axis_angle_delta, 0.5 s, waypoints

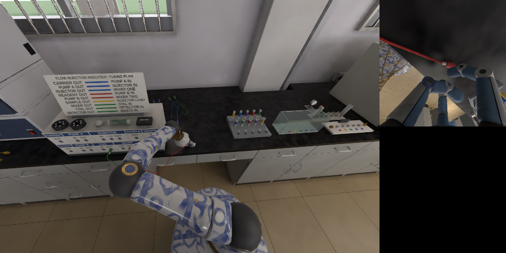R 523 116 30, 22 -31 -92, 54 -75 38, 27, tips 0 28 103, 16 9 133, -16 9 132. Base. Head -5 47. Camera 20 144 749, 68 -6 -73, -9 -100 0

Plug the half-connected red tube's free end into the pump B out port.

position: 0.9 0.6 -3.0; rotation: 0.12 -0.20 0.97 2.1; gripper: 2.7; thumb: 0.0 0.0 -0.1; index: 0.0 0.0 0.0; middle: 0.0 0.0 0.0
